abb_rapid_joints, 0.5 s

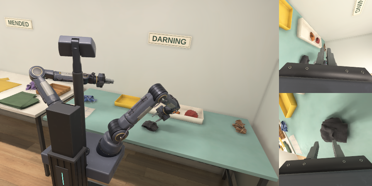R joints 49 24 15 91 18 66 -25, 442 -370 118, 22 61 -76, -26 -72 -65, 40. L joints 63 26 94 120 -159 -1 -174, 470 26 356, 63 -76 -18, -15 -34 93, 8. Torso joints 458. Base. Camera -791 -537 861, 89 23 -40, 28 -96 8
T_ROB_R: MoveAbsJ [49.1,24.4,15.2,90.9,17.6,66.2,-25.2], vmax, fine, tool0;
T_ROB_R: g_MoveTo 39.8;
T_ROB_L: MoveAbsJ [62.5,26.2,94.4,119.8,-159.0,-0.8,-173.6], vmax, fine, tool0;
T_ROB_L: g_MoveTo 7.6;
Set_torso [458.3];
Set_base [0.0,0.0,0.0];

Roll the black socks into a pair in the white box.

T_ROB_R: MoveAbsJ [36.3,20.4,10.6,92.6,0.2,61.2,-8.0], vmax, fine, tool0;
T_ROB_L: g_MoveTo 8.8;
Set_base [0.0,-0.1,0.0];
